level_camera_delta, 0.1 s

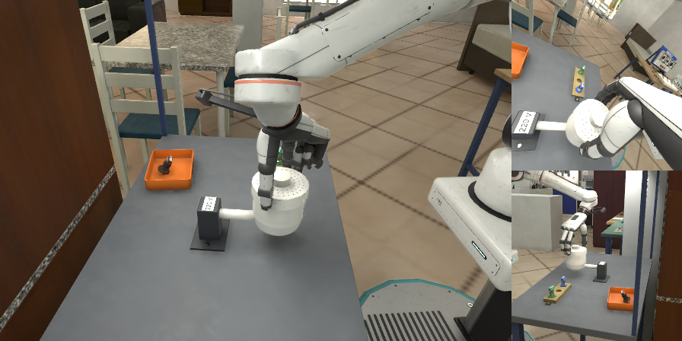R 60 408 581, -1 100 1, 46 0 89, 106, tips 21 2 177, 33 130 178, 9 130 178, -15 61 79, -31 60 72. Base. Camera 563, 1 55 84, 100 -3 0

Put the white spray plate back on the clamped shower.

R501503501500548499485t502540498i498480500m500483498r500500500l501499501 B500500500
